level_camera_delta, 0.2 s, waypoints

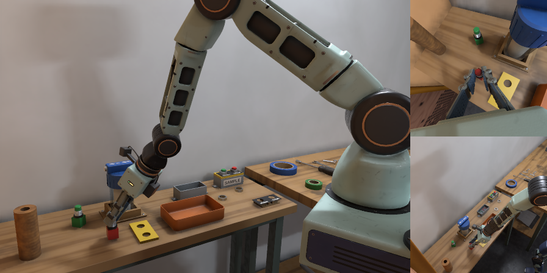R -236 437 819, -53 83 18, 33 1 95, 20. Camera 505, 1 24 97, 100 -3 0

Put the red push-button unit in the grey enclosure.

R509477505498507498490
